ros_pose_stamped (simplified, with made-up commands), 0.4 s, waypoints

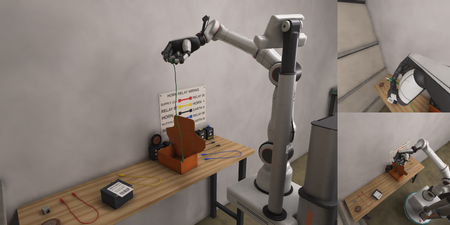R 425 314 673, -34 66 -66, 83 54 11, 0, tips 25 53 154, 26 78 157, 9 64 89, -15 61 80, -32 60 72. Base. Camera -528 894 761, 83 -48 -28, -51 -86 -5
pose: {position: {x: 0.4253, y: 0.3144, z: 0.6731}, orientation: {x: -0.414, y: -0.813, z: -0.239, w: 0.333}}
gripper: {position: 0.0000}
thumb: {thumb_x: 0.0254, thumb_y: 0.0530, thumb_z: 0.1543}
index: {index_x: 0.0260, index_y: 0.0780, index_z: 0.1567}
middle: {middle_x: 0.0092, middle_y: 0.0638, middle_z: 0.0889}
ring: {ring_x: -0.0149, ring_y: 0.0610, ring_z: 0.0796}
little: {little_x: -0.0319, little_y: 0.0596, little_z: 0.0720}
base: {forward: 0.0000, left: 0.0000, turn_left: 0.000}

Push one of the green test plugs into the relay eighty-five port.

pose: {position: {x: 0.4260, y: 0.3125, z: 0.6764}, orientation: {x: -0.418, y: -0.811, z: -0.240, w: 0.332}}
thumb: {thumb_x: 0.0271, thumb_y: 0.0669, thumb_z: 0.1464}
index: {index_x: 0.0281, index_y: 0.0669, index_z: 0.1514}
middle: {middle_x: 0.0091, middle_y: 0.0638, middle_z: 0.0882}
ring: {ring_x: -0.0151, ring_y: 0.0610, ring_z: 0.0795}
little: {little_x: -0.0306, little_y: 0.0595, little_z: 0.0715}
